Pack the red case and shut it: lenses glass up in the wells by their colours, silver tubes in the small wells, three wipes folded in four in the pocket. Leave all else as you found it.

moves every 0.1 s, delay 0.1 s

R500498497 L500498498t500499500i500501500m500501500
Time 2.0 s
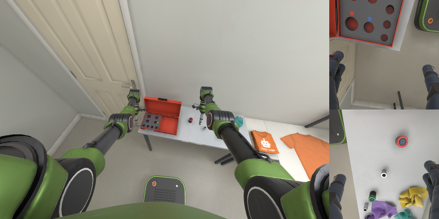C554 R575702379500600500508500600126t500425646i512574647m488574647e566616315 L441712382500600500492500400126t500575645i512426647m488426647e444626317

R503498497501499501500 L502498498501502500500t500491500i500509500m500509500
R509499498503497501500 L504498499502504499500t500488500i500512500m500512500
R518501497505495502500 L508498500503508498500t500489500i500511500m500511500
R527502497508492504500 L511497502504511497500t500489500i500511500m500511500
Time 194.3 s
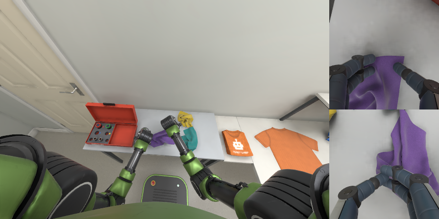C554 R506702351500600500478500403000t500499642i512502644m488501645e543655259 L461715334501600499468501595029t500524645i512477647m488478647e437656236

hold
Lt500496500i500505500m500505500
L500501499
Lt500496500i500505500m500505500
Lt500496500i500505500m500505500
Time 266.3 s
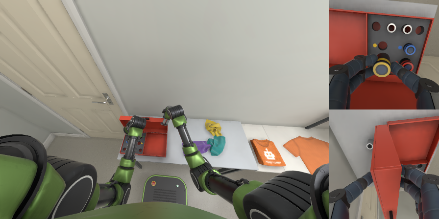C554 R499687355465594499493497400028t500477645i512522647m488522647e547659260 L445704327501600499400501508019t500517645i512481646m488480647e446662243

L502539498
L501535499
L501530499
L500523499
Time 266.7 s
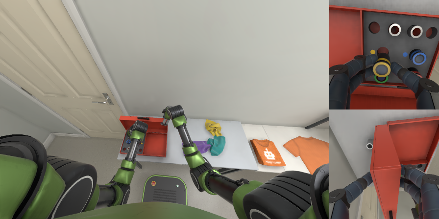C554 R499687355465594499493497400028t500477645i512522647m488522647e548659260 L446718328501600499400501508019t500517645i512481646m488480647e446662242

L500516498
L500508499
hold
hold
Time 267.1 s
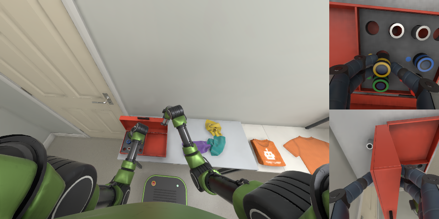C554 R499687355465594499493497400028t500477645i512522647m488522647e547659260 L446722327501600499400501508019t500517645i512481646m488480647e446662241

hold
L501500499
hold
L501502499
Rt500499500 L501503500
L501504500
L501504500
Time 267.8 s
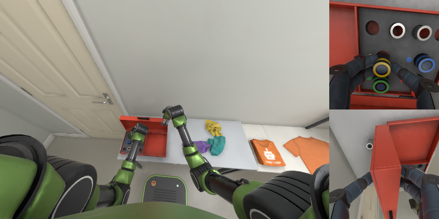C554 R499687355465594499493497400028t500477645i512522647m488522647e547659260 L446723327501600499400501508019t500517645i512481646m488480647e446662242

Rt500501500 L500505499
Rt500501500 L500505499
L500505499
L501505499
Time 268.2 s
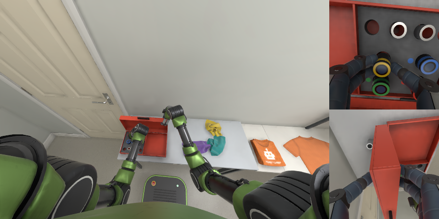C554 R499687355465594499493497400028t500476646i512522647m488522647e547659260 L446725328501600499400501508019t500517645i512481646m488480647e446662242

L501505499
L501505499
L500505499
Rt500501500 L500506499
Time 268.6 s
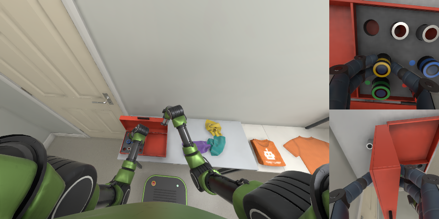C554 R499687355465594499493497400028t500476646i512522647m488522647e547659260 L446727328501600499400501508019t500517645i512481646m488480647e446662242

L500505499
L500504499
L500503499
L500502499
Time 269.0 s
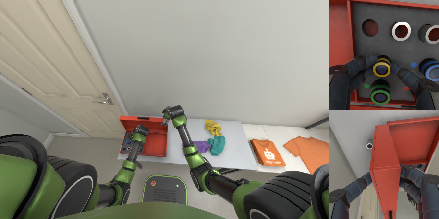C554 R499687355465594499493497400028t500477646i512522647m488522647e547659260 L446729327501600499400501508019t500517645i512481646m488480647e446662242

L501501499
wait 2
Rt500502499 L500501499t500492498i500507498m500508498
Lt500501500i500501500m500501500
Lt500502500i500499500m500499500
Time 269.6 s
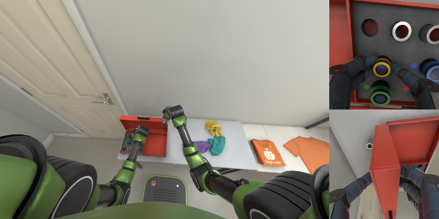C554 R499687355465594499493497400028t500477645i512522647m488522647e548659261 L446730328500600499400501508020t500517645i512481646m488480647e446662243

Lt500503500i500497500m500497500
Lt500504500i500496500m500496500
Lt500510500i500492500m500492500
Lt500511500i500492500m500491500
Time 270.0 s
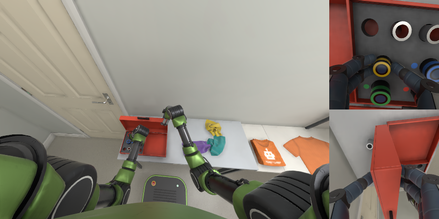C554 R499687355465594499493497400027t500478645i512522647m488522647e547659261 L446730328501600500400501508026t500520645i512477647m488477647e446662243

Lt500510500i500494500m500492500
Rt500500501 Lt500507500i500496500m500494500
hold
Lt500499500i500502500m500501500
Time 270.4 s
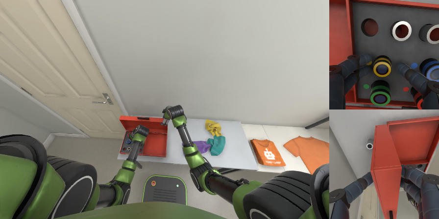C554 R499687355465594499493497400028t500477646i512522647m488522647e547659261 L446730328501600500400501508044t500531645i512471646m488469646e446662242

Lt500490498i500508498m500508498
Lt500483496i500513497m500514497
Rt500500499 Lt500483495i500512497m500514497
Lt500505502i500495502m500497502
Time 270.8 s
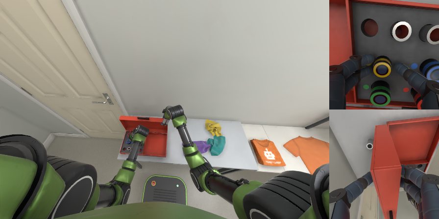C554 R499687355465594499493497400028t500477646i512522647m488522647e547659261 L446730328501600499400501508029t500523643i512477645m488475645e446662242

Lt500511504
Lt500512503i500491502m500493502
Lt500506501i500494501m500494501
L500498499t500507501m500494501
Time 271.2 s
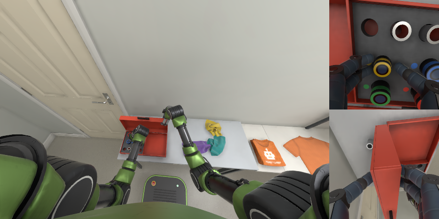C554 R499687355465594499493497400028t500477645i512522647m488522647e547659261 L446730328501600500400501508036t500527645i512474647m488474647e446662242

L500494499
L500487499i500499500m500497500
L500480499t500499500m500501500
L501474499t500497500
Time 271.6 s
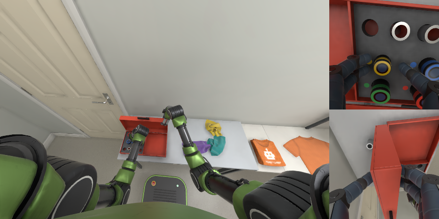C554 R499687355465594499493497400028t500477645i512522647m488522647e548659260 L446727328501600499400501508046t500533646i512471647m488468647e446662242

L501469499
L500467499
L500466499
L500467499
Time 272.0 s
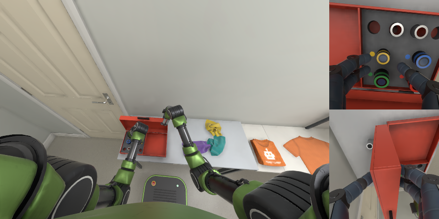C554 R499687355465594499493497400028t500477645i512522647m488522647e547659261 L446716328501600500400501508043t500530646i512470647m488470647e446662242

Rt500500501 L500467499
L500467500
L500466500
L500466500502500499500
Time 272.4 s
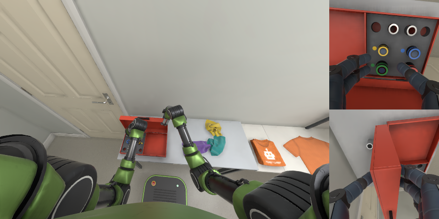C554 R499687355465594499493497400028t500477646i512522647m488522647e548659260 L446706327501600500400501508043t500530646i512470647m488470647e446662242

L499466500506500497500
Rt500500499 L499467500508500496500
L499467499509500496500
L499467500510500496500
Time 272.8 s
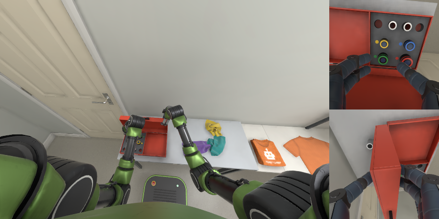C554 R499687354465594499493497400028t500476646i512522647m488522647e547659260 L446692328504600507400504508043t500530646i512470647m488470647e446662241

R500499497t500501500 L499466500510500496500
R500499495502500499500 L499467501510500496500
R500499491505500499500 L500467503510500495500
R500499488507500499500 L500469506510500495500
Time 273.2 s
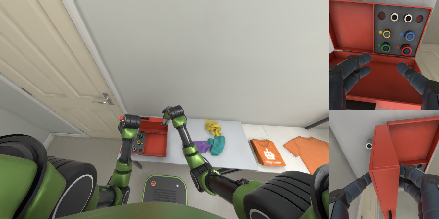C554 R499687354466594500493497400029t500476646i512522647m488522647e548659260 L445682329509598517401507509043t500530646i512470647m488470647e446662240

R500499484509500500500 L502471511510500495500
R499499482510500500500t500502500 L504475517508500497500
R499500480511500499500 L505481524505499498500
R499500478512500499500 L507488528
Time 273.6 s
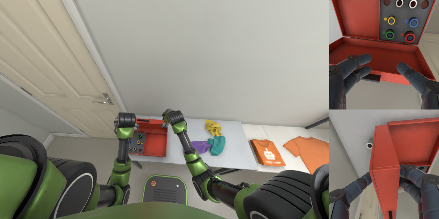C554 R498687350466594509493507400028t500477646i512522647m488522647e550661252 L446671333514595529401512510043t500530646i512470647m488470647e447662243

R499502476514500499500 L508494530
R499503475515500499500t500501499 L508497531
R499504473516500499500 L508499531
R499505472516500499500 L508502530
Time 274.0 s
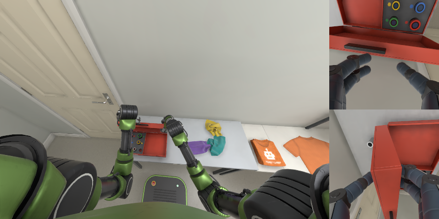C554 R498687341468591527494526404027t500478645i512522647m488522647e558662235 L449668345515594530401513510043t500530646i512470647m488470647e449662257

R498507472517500499500 L509506529
R498508472517500500500t500499501 L509512527499501501500
R498510473517500500500 L509517524495501503500
R499512474517500499500 L508522520492500504500
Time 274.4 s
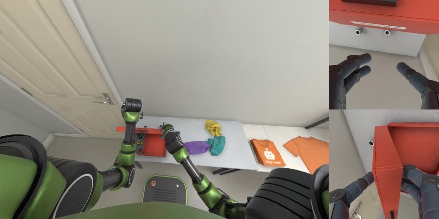C554 R497690332469584545493546411027t500478645i512522647m488522647e568661223 L452671356514595529401512510043t500530646i512470647m488470647e450660266

R499513475517500499500 L507526515491500504500
R498514476517499499500 L506530510491500504500
R498513477516499499500 L505531506491500505500
R498513479515499499500 L504531505491500505500
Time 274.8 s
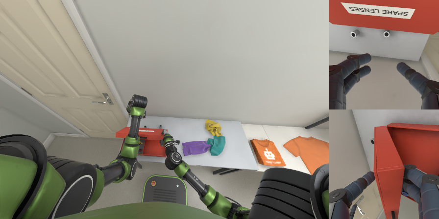C554 R497694325471575560494561421028t500477646i512522647m488522647e576659219 L454680361510598519401508509043t500530646i512470647m488470647e451659271

R498513481514500499500 L505531505491500504500
R499513484513500500500m500499499 L505532504490500504500
R499512486512500500500 L504532504490500504500
R499510488510500500500 L503532503492500504500
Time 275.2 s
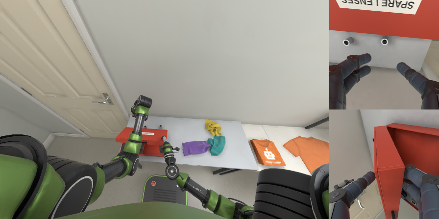C554 R496699318471562573495575434028t500477646i512522647m488523647e583657221 L456693363504600506400503508043t500530646i512470647m488470647e454657277

R499509489509500500500 L502531502
R499506492507500500500 L502532501498500501500
R499504494 L501532500
R499502496502499500500 L501532499
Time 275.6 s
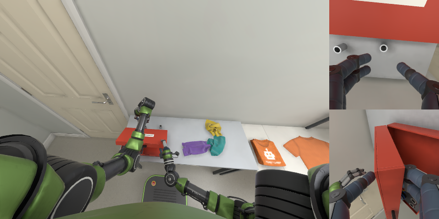C554 R496702314471554579496582443028t500477646i512522647m488523647e583657223 L456705364501600499400501508043t500530646i512470647m488470647e454656279

Rm500498499 L500532499
L500530499
L500527499
L500521499
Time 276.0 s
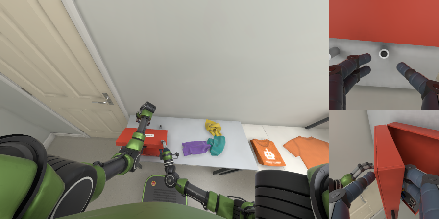C554 R496703314471553580496583444028t500477646i512522647m488523646e583657224 L456715364501600499400501508043t500530646i512470647m488470647e454656279

Rm500498500 L500515499
L500509499
Rm500497500
L500501499
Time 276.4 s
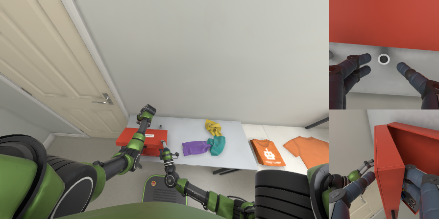C554 R496703314471553580496583444028t500477646i512522647m488523647e583657223 L456722364501600499400501508043t500530646i512470647m488470647e454656279

Rm500497499
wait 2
Rm500497499 L500500499
L500502499
L500505499
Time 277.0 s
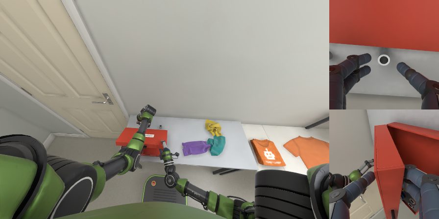C554 R496703314471553580496583444028t500477646i512522647m488522647e583657223 L457723364501600500400501508043t500530646i512470647m488470647e454656279

L500506499
L499506499
L499506499
L499506499
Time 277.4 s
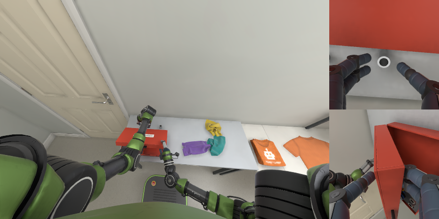C554 R496703314471553580496583444028t500477646i512522647m488522647e583657223 L456725364501600499400501508043t500530646i512470647m488470647e454656280

L500506499
L500506499
L500506499
L500506498
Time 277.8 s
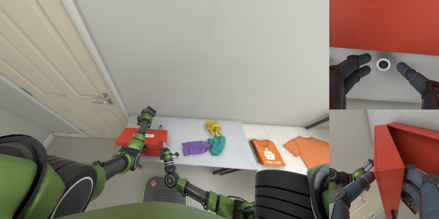C554 R496703314471553580496583444028t500477646i512522647m488522647e583657223 L456728364501600499400501508043t500530646i512470647m488470647e455656280

L500506498
L499506499
L499505499
hold
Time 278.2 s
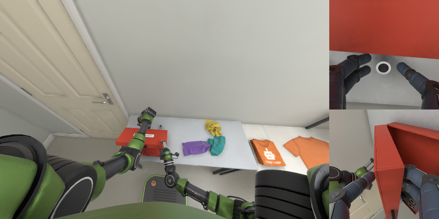C554 R496703314471553580496583444028t500477646i512522647m488522647e583657224 L456730364501600500400501508043t500530646i512470647m488470647e455655280

L500501499
hold
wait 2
Lt500494500i500506500m500506500
hold
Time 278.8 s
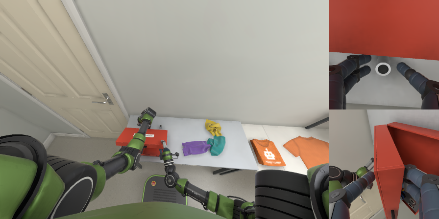C554 R496703314471553580496583444028t500477646i512522647m488522647e583657223 L456731364501600499400501508042t500530646i512471647m488470647e455655281

Lt500494500i500506500m500506500
Lt500494500i500506500m500507500
Lt500494500i500506500m500507500
Lt500494500i500506500m500507500
